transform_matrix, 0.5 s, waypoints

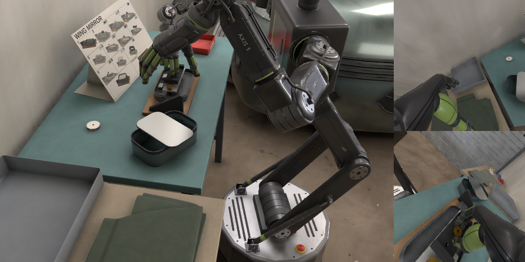R 438 -224 915, -2 0 -100, -1 100 0, 21, tips 14 30 125, 24 65 125, 6 66 125, -10 40 66, -21 39 59. L 458 382 1273, 0 0 -100, -100 0 0, 96, tips 15 12 123, 21 -106 124, 4 -106 125, -13 -107 122, -28 -104 102. Base. Camera 468 1227 1791, -7 -77 -63, -100 8 1
right matrix: -1.000 -0.006 -0.018 0.438 -0.006 1.000 0.000 -0.224 0.018 0.000 -1.000 0.915; gripper: 0.021; thumb: 0.014 0.030 0.125; index: 0.024 0.065 0.125; middle: 0.006 0.066 0.125; ring: -0.010 0.040 0.066; little: -0.021 0.039 0.059
left matrix: 0.000 -1.000 -0.001 0.458 -1.000 0.000 -0.001 0.382 0.001 0.001 -1.000 1.273; gripper: 0.096; thumb: 0.015 0.012 0.123; index: 0.021 -0.106 0.124; middle: 0.004 -0.106 0.125; ring: -0.013 -0.107 0.122; little: -0.028 -0.104 0.102
base: 0.000 0.000 0.000

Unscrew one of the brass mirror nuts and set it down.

right matrix: -0.964 -0.267 -0.010 0.439 -0.267 0.964 -0.002 -0.223 0.011 0.001 -1.000 0.915; gripper: 0.002; thumb: 0.016 0.045 0.119; index: 0.023 0.054 0.123; middle: 0.006 0.057 0.123; ring: -0.010 0.040 0.061; little: -0.020 0.039 0.056
left matrix: 0.000 -1.000 -0.001 0.459 -1.000 0.000 -0.001 0.382 0.001 0.001 -1.000 1.273
